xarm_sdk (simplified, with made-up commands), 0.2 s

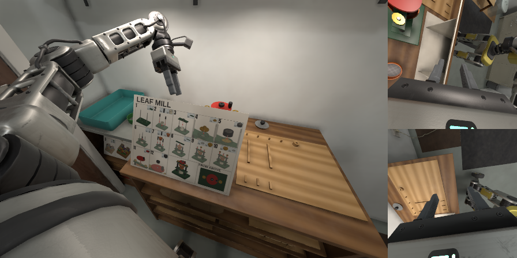R 419 -294 298, 0 0 -100, -93 -37 0, 70. L 426 335 299, -30 -53 -79, -84 -25 49, 40. Base. Head 34 42. Camera 110 46 506, 62 42 -67, 56 -83 0
right.set_servo_cartesian([419.4, -293.6, 298.5, -179.9, 0.2, -68.3])
right.set_gripper_position(541)
left.set_servo_cartesian([426.0, 335.5, 299.0, 148.5, -21.4, -60.8])
left.set_gripper_position(307)
base.move(0.0, 0.0, 0.0)
head.move(34.0, 41.9)

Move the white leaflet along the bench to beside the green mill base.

right.set_servo_cartesian([418.9, -293.4, 298.8, -179.8, 0.2, -68.3])
left.set_servo_cartesian([401.3, 340.7, 317.3, 151.8, -21.6, -61.0])
left.set_gripper_position(539)
head.move(33.9, 41.9)
